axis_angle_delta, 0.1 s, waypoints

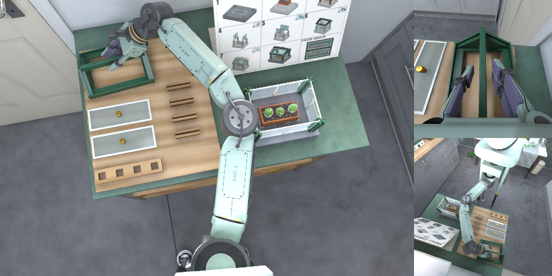R 842 289 78, -14 70 -70, 98 20 0, 36. Base. Camera 354 26 1035, 22 -2 -98, -7 -100 1

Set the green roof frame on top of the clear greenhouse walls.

position: 0.0 0.0 0.0; rotation: 0.01 -0.68 -0.74 0.3; gripper: 0.0
base: 0.0 0.0 0.0
